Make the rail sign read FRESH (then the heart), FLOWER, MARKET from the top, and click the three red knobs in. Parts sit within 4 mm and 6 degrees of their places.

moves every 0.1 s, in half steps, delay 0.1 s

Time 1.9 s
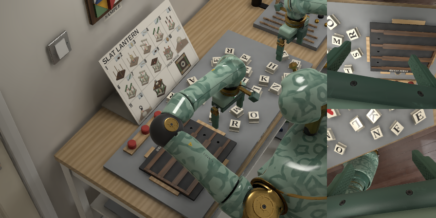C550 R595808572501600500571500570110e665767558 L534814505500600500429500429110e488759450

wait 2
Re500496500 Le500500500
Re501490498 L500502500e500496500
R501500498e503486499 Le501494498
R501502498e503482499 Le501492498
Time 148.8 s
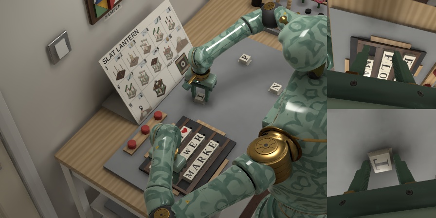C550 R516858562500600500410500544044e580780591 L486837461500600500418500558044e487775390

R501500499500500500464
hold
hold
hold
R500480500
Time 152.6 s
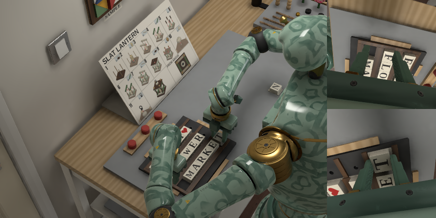C550 R531855511501600497582498442033e568795574 L486837461500600500418500558044e487775390

R467500457
R478500468
R491498484
hold
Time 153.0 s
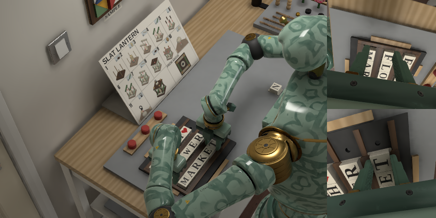C550 R525855502501600497581497442033e562795566 L486837461500600500418500558044e487775390

R499500499501500501511
hold
hold
hold
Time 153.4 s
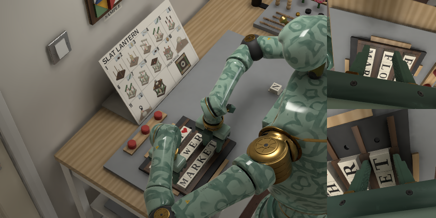C550 R524855502501600498581498442044e562795565 L486837461500600500418500558044e487775390

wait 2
R501484499
R503470503e500488508
R512472524
R525484550
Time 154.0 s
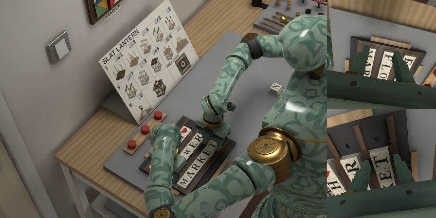C550 R524852502500600498582498442044e562793566 L486837461500600500418500558044e487775390

R539488579
R548488598 L500500506
R550488606 L499502528
R550486606 L494506555
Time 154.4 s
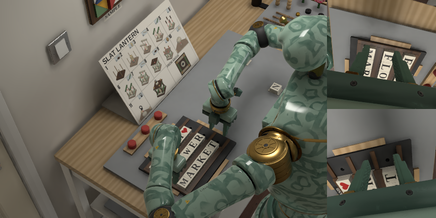C550 R533848521500600498581499442044e577790585 L486837462500600500418500558044e486775392

R550486606 L490510586
R550486606 L487514606
R553486606501500499500 L488514616
R553484606 L486514617
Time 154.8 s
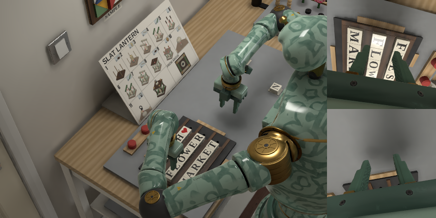C550 R542846541500600498581499442044e592787596 L483839479500600500418500558044e480779407

R552484605 L486514617
R549486602 L488514613
R540490580501500499500 L490512589
R528492556 L492508562
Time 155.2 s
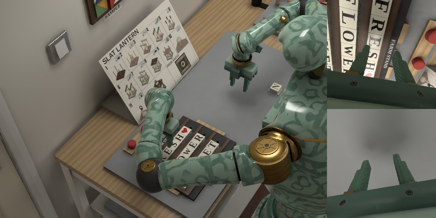C550 R553843564500600498582499442044e615782603 L480843504500600499418501558044e478782433

R523492545 L491506549
R520492542e538514497 L493504548
R520494544501498499500e541558486 L494506555
R523494547e540586473 L492508570
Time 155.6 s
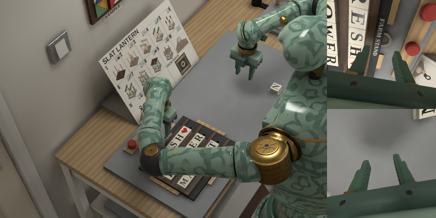C550 R558841575500600499582500442044e626782604 L479844516500600500418500558044e480784445

R525494550503500500500e536586466 L489510585
R521496540e525564471 L489510585
R513498526e510536482 L490510578
R505498511e502516490 L494508555
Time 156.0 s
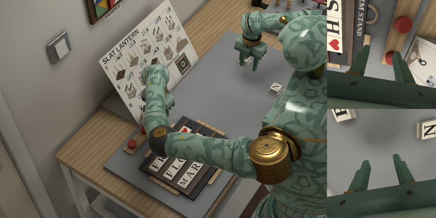C550 R563840586500600499582500443044e634798598 L477847533500600499419501558044e486785463

L496502531
L497500511501500501500
hold
hold
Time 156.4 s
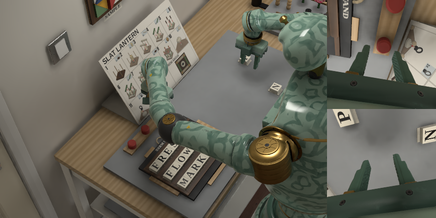C550 R564840587500600500582500443044e634800597 L475848542500600500418500558044e492785472

L496512498
L493524498
L494528500
L499524499
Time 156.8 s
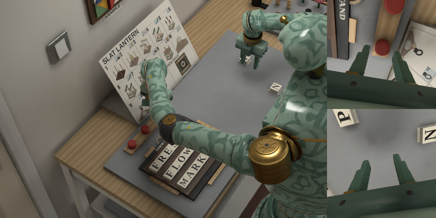C550 R564840587500600500582500442044e634800597 L475851542500600500418500558044e493786472

L501516499
L499508499
hold
hold
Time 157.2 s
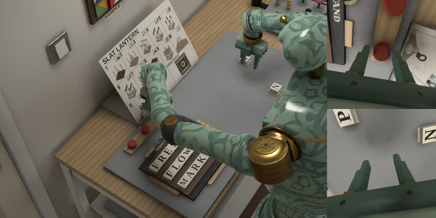C550 R564840587500600500582500443044e634800597 L474855541500600500418500558044e494788473

L503500500500500500460
L501500499500500500460
L501498499500500500461
hold
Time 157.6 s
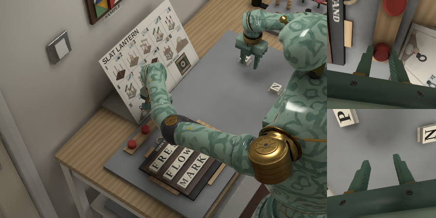C550 R564840587500600500582500442044e634800597 L474855542500600500419500558030e494788473

hold
L500500500
hold
hold
hold
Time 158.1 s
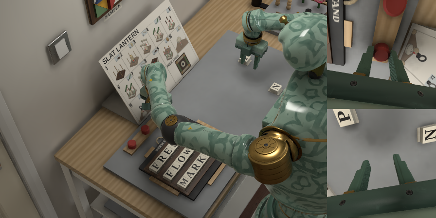C550 R564840587500600500582500442044e634800597 L474855542500600500418500558030e494788473

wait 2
L501478499
L503458497
L513456493
L529464487
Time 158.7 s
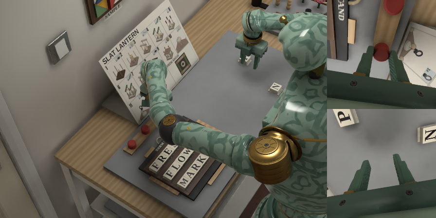C550 R564840587500600500582500443044e634800597 L475849541500600500418500558030e492787472

L552472479
L573478473
L586488466
L593496462500500497500
